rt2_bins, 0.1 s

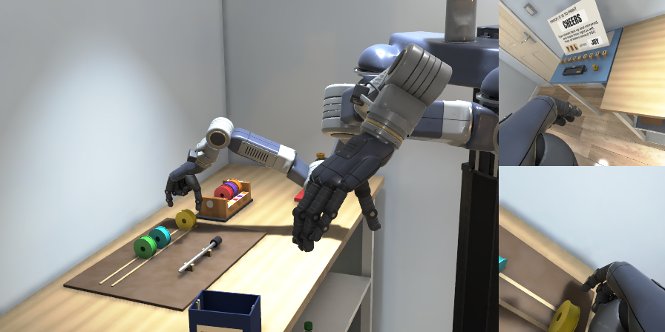R 488 -544 82, 0 0 -100, 67 -74 0, 49, tips 15 3 124, 15 91 126, 6 44 74, -10 40 66, -22 39 59. L 533 360 339, 0 0 -100, -100 0 0, 96, tips 15 12 123, 21 -106 124, 4 -106 125, -13 -107 122, -28 -104 102. Base. Camera 963 1092 682, -37 -89 -28, -92 39 -3

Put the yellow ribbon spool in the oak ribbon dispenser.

0 128 128 121 128 128 128 142 128 128 128 127 128 128 128 128 128 128 128 128 128 128 128 128 128 128 128 128 128 0 128 128 128 128 128 128 128 128 128 128 128 128 128 128 128 128 128 128
